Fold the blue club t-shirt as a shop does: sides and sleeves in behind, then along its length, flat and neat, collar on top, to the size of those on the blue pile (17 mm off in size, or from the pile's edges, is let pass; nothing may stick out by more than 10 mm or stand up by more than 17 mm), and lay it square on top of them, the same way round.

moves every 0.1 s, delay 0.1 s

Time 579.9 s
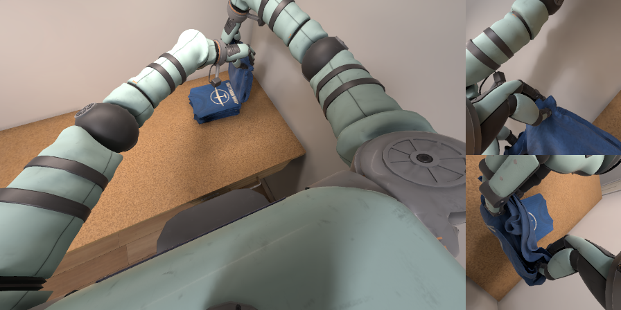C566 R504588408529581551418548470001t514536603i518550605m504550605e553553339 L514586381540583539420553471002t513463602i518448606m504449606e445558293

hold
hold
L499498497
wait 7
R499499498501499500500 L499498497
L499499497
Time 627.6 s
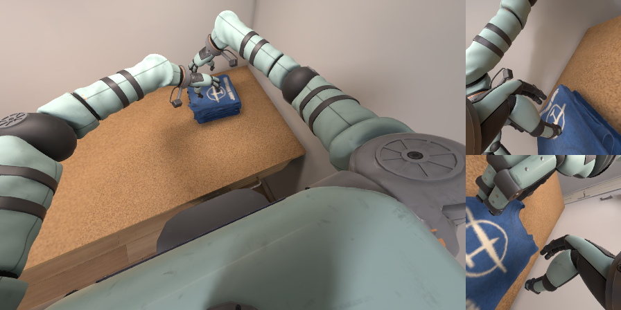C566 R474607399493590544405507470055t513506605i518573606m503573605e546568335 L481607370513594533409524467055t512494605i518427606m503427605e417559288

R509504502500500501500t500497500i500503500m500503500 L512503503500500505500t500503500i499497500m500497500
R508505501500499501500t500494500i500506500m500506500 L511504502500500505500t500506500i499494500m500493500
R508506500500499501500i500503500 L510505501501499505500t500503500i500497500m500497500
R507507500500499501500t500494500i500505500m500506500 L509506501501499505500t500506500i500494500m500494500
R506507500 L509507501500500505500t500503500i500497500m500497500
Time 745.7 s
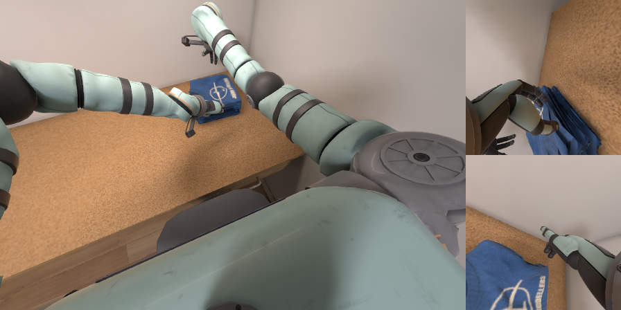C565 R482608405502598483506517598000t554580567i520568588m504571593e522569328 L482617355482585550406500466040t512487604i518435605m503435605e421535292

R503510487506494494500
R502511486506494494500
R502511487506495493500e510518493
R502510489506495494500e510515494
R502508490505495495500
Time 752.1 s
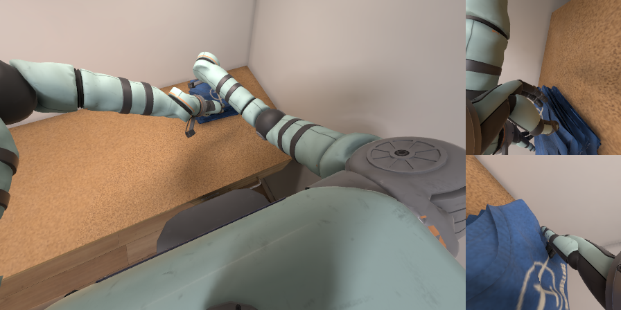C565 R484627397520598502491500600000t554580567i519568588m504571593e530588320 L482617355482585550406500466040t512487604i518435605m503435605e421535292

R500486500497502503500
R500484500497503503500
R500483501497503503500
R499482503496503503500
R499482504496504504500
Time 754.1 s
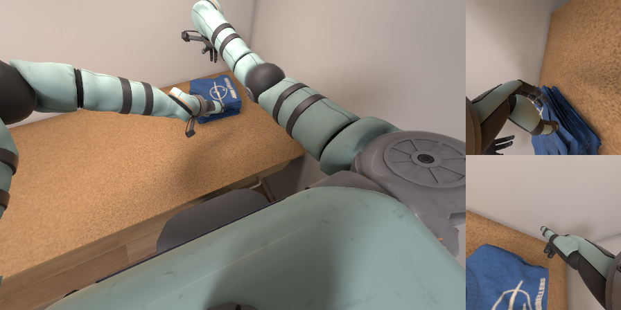C565 R481606407498598479508521598000t554580567i520568588m504571594e521562330 L482617355482585550406500466040t512487604i518435605m503435605e421535292

hold
hold
R501498496
hold
hold
R500498497 Lt500499500i500501500
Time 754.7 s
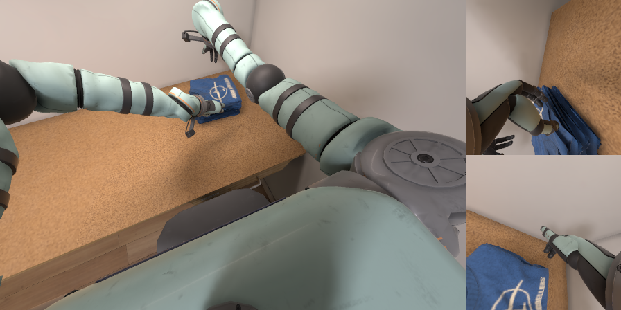C565 R481606407498598479508521598000t554580567i520568588m504571594e521563330 L482617355482585550406500466040t512487604i518435605m503435605e421535292

L500499499t501496500i500502500m500501500
R499497497501499500500 L500500499t501489499i500507499m500503500
R497497497502497500500 L500500498t500497500i500503500m500504500
R495497497503496500500 L500500498501501500500t501490499i500507499m500504500
R493496497504495500500 L499501499t500501500i500501500m500501500
R491496496505493500500 L499503499501501500500t500498500i500502500m500501500
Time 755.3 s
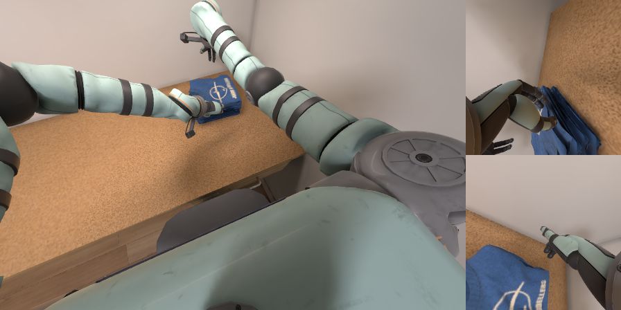C565 R479606407499599483504517598000t554580567i520568588m504571594e521565329 L482618355482585550406500466025t513478604i518442605m503439605e420536292

R489496496506492500500 L500503498501502500500t501487497i500509498m500506499
R488495496507491501500 L500503498501502499500t499498500i500503500m500505500
R486497495507491501500 L499504499501502499500t499501501
R486499495506491501500 L498505499502503499500t500498500i500502500m500501500
R488503496506491500500 L498504499502503499500t502483494i499511497m500505498
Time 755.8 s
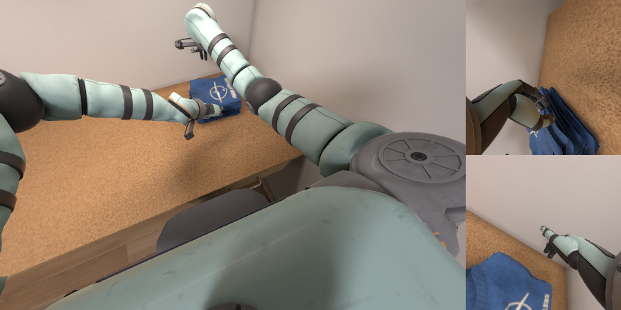C565 R472605406500600495487505599000t554580567i520568588m504571594e522570327 L482621355485584552405502470018t513475604i518445605m503444605e419540291

R489506497507491500500 L499504499501502500500t500499501i500502501m500504501
R492509498507491501500 L499504499501502500500t499504502i500499501m500503501
R494510498507491501500 L499504499502503499500t499506503i501499502m500503501
R496512498507491500500 L498503499502503499500t500497499i500503499m500502499
R497512499507491500500 L497502500502503499500t502484494i499511496m500505498
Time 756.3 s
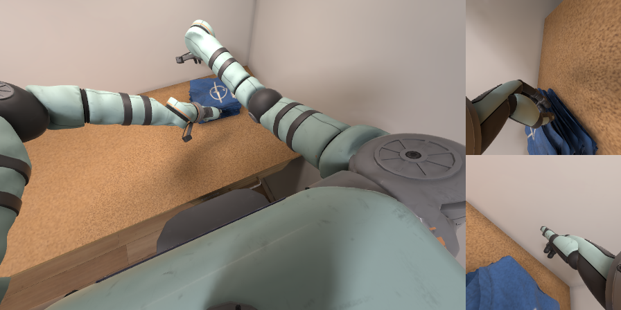C565 R467610405500600508470492595000t554580567i520568588m504571594e524576325 L481624355489582556403504475009t513471604i518450605m503449605e416545290

R498512499506491501500 L498503499501503499500t500497499i500502499m500501499
R498512499506490501500 L498502499501503500500t501492497i500505498m500503499
R499512499507490501500 L498502499502503499500t500500501i500501500m500500501
R500513499507491501500 L498502500502502499500t500497499i500503499m500501500
R499513499506492501500 L497501500501502499500t500501500i500501500m500499500
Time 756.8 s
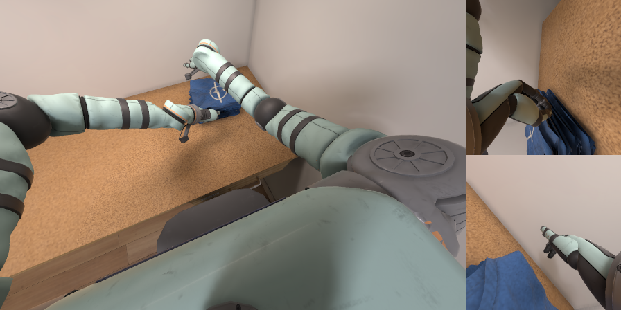C565 R466618406496598520454480586000t554580567i520568588m504571594e529582324 L480626355493581558402506481000t513464602i517454604m503452604e414548289

R499513498505493500500e507502501 L496501500501503499500t500506501i500496501m500497500
R499512498504494500500 L497500500502503500500t500510502i500493501m500496501
R500512498503496501500 L497500500502503500500i500494501
R499511499503497501500 L497500499501502499500i500496501m500498501
R499510499 L497499499501502499500
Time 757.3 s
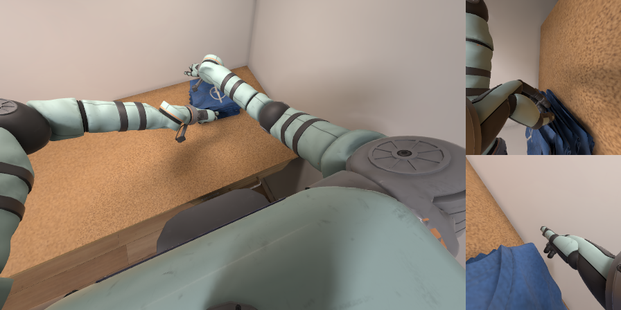C565 R465626406493596528445473579000t554580567i520568588m504571594e533585323 L478627356497579561401507486012t513472604i518448605m503448605e412551288

R499508498 L498499500
R499507498 L498499500501501500500
R499505499 L499498499501501500500
R499504498 L499498499501501500500
R500502498
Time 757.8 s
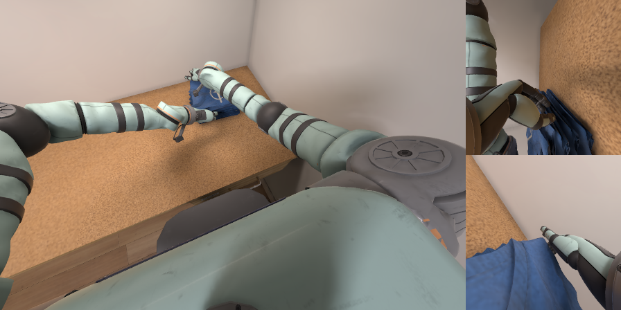C565 R464631407493596529444472578000t554580567i520568588m504571594e531585323 L477627356499579562401508488014t513474604i517447605m503447605e411552287

R500500498
hold
hold
hold
hold
R501498499
hold
R501498499
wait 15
L499498500
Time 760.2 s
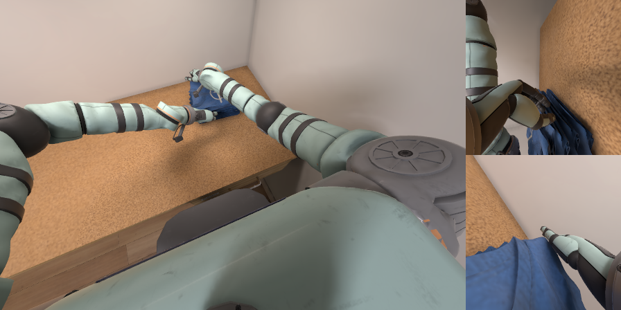C565 R464632407493596528444472578000t554580567i520568588m504571594e530585323 L477627357499578562401508489014t513474604i517447605m503447605e411552287

R501498497
R501498496 L499499500
R502497495 L499499501
R502497494 L499498502
R502498494 L499498503
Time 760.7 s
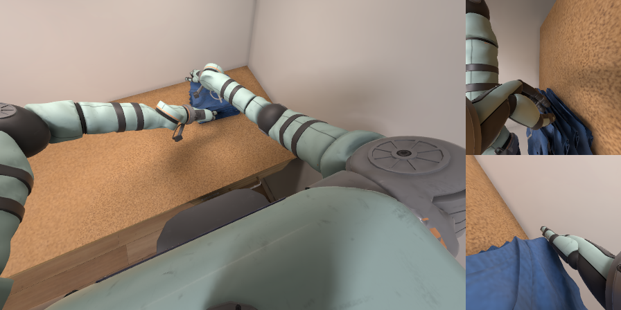C565 R465632406493596529444472578000t554580567i520568588m504571594e532586322 L477627357499578562401508489014t513474604i517447605m503447605e411552287

R502499494 L499498503
R502498494 L499498503
R502498494 L499499502
R502498494 L499499502
R502498494 L499499502
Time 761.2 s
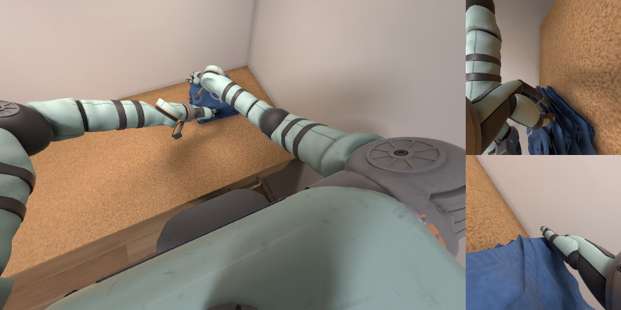C565 R466632403493596528444472578000t554580567i520568588m504571594e534589321 L476627360499578562401508489014t513474604i517447605m503447605e412552288

R502498494 L499498502
R501498495 L499498502
R501498496
R501499497 L499499500
R501499498 Lt499501501
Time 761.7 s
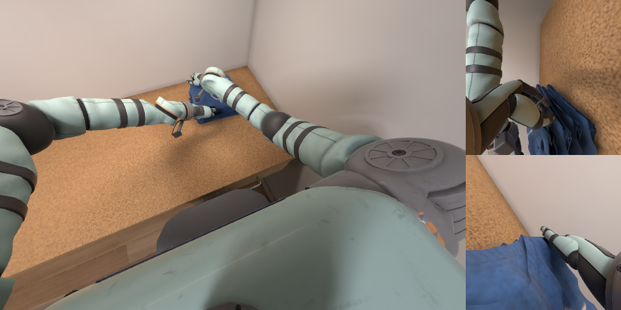C565 R466632401493596528444472578000t554580567i520568588m504571594e536591319 L475627361499578562401508489013t513473604i517447605m503447605e413552288

L500499500
hold
hold
hold
R500498499 Lt499502500
hold
R500498499
hold
R500498499
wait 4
Lt500501500
hold
hold
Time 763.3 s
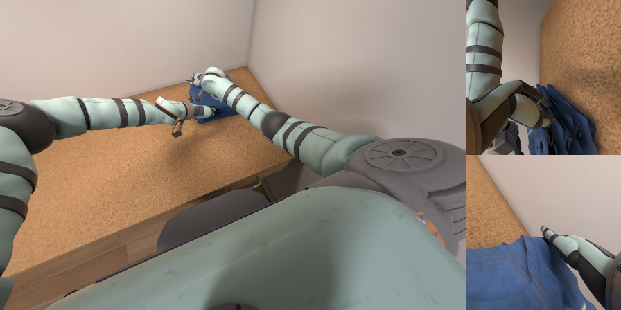C565 R466632401493596528444472578000t554580567i520568588m504571594e536591319 L475627361499578562401508489015t513475604i517447605m503447605e413552288

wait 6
Lt501500500
hold
hold
hold
hold
Lt500499500
hold
hold
hold
R500498500 L500498498
R499498501499500501500 L501498497
R499497502499500502500 L501498496
R498497503499500503500 L501498495
R498497504498500503500 L502498494
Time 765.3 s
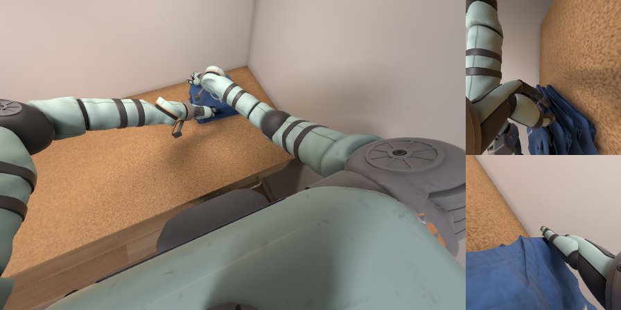C565 R466631402491596527444472578000t554580567i520568588m504571594e535590320 L476627361499578562401508489014t513474604i517447605m503447605e413552288

R498497504498500503500 L502497494
R498497504498500503500 L502497494
R499497504498500503500 L502498495
R499497503 L501498496
R500497501499500501500 L501497497
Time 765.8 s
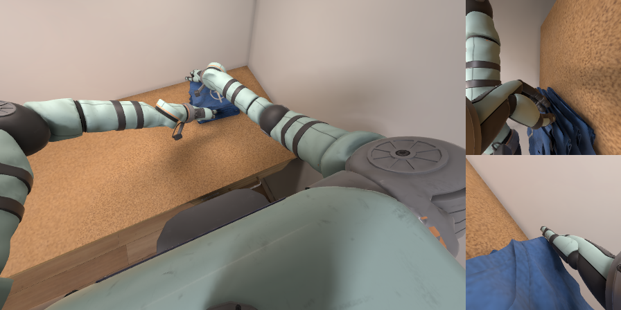C565 R464631405486596524446472579000t554580567i520568588m504571594e533587322 L477626358499578562401508489014t513474604i517447605m503447605e411552287

R500497499 L500497498
R500495498499501500500 L499496498499500499500
R500493498498503500500 L499493498498500499500
R500490498498504499500 L498491498497500499500
R499488498497505499500 L497489498496499499500
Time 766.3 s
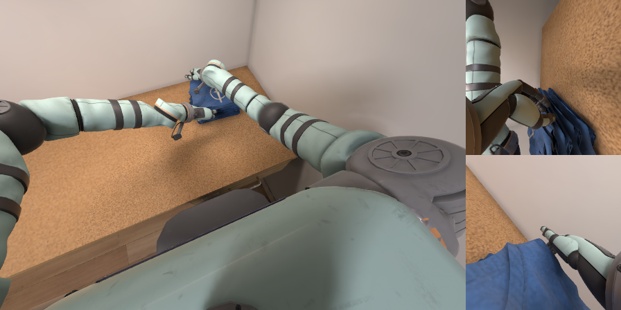C565 R464630405485597521448474581000t554580567i520568588m504571594e532585323 L476625357500579561401509488014t513474604i517447605m503447605e411550287

R500486498495506499500 L496487498495498499500
R501485498494507498500 L495485498494498498500
R502484498494509498500 L494484499493498498500
R503483499494509498500 L493484500492498498500
R504484499494509498500 L492484502492498497500
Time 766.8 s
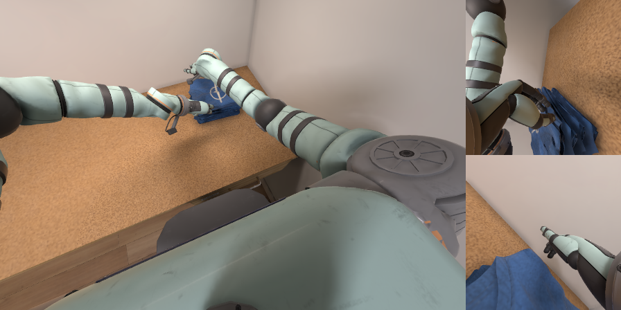C565 R464623405490599514458483589000t554580567i520568588m504571594e529583324 L474618357501585553402511484014t513474604i517447605m503447605e412539289

R505485499494509498500 L492486503492498497500
R506486499494509498500 L491488504492497498500
R506485499494508498500 L490489506492497498500
R508486499494508498500 L490489507492498498500
R509487500494509498500 L489491508492498498500
